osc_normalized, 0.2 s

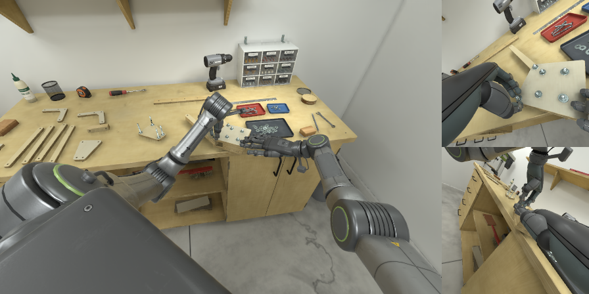R 682 243 910, -3 39 -92, -10 92 39, 27, tips 66 123 89, 30 164 123, 5 172 131, -20 166 123, -47 145 104. L 641 463 977, 0 0 -100, -58 -81 0, 18, tips 18 -38 148, 28 -73 149, 8 -73 149, -12 -48 79, -26 -46 71. Camera 122 51 1545, 58 42 -70, 59 -81 0

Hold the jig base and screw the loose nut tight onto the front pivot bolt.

[0.000, 0.001, 0.000, 0.000, 0.000, 0.000, 0.79, 0.000, 0.000, 0.000, 0.000, 0.000, 0.000, 0.000, 0.000, 0.000, 0.000, 0.000, 0.000, 0.000, 0.000, 0.000, 0.006, -0.001, -0.001, 0.000, 0.000, 0.000, 0.73, 0.000, -0.012, 0.003, 0.000, 0.009, 0.003, 0.000, 0.026, -0.001, 0.000, 0.000, 0.000, 0.000, 0.000, 0.000]
